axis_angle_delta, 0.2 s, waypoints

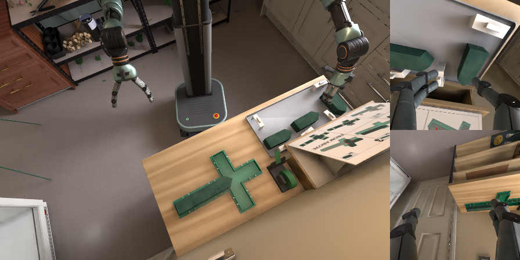R 408 -272 246, 60 1 -80, -12 99 -8, 126, tips 0 -75 146, 12 74 147, -12 74 147. L 415 599 112, 27 16 -95, -54 84 -1, 62, tips 0 40 145, 12 -39 146, -12 -39 146. Base. Camera 839 -4 943, -37 -4 -93, 9 99 -7

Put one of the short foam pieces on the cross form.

right position: 0.0 0.0 0.0; rotation: 0.65 0.72 -0.25 0.1
left position: -0.7 3.5 -1.0; rotation: 0.21 -0.38 -0.90 10.0; gripper: 6.3; thumb: 0.0 0.0 0.0; index: 0.0 0.0 0.0; middle: 0.0 0.0 0.0
base: 0.0 0.0 0.0
